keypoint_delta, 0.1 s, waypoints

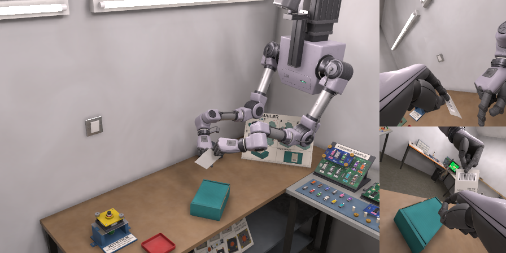R 113 942 1686, 2 98 -20, 8 -20 -98, 0, tips 32 78 95, 26 110 121, 5 40 64, -11 38 59, -27 36 54. L 139 818 1554, -47 80 37, 87 50 2, 0, tips 10 -46 122, 20 -44 123, 5 -45 63, -12 -42 56, -28 -41 51. Base. Camera 1119, 1 40 92, 100 -2 0

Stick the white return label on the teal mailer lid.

R501501500501500499500500499t500500500i500500500m500500500r500500501l500500500 L500500500501501500501501500t506495498i500504498m500500500r500500500l500500500 B504491508
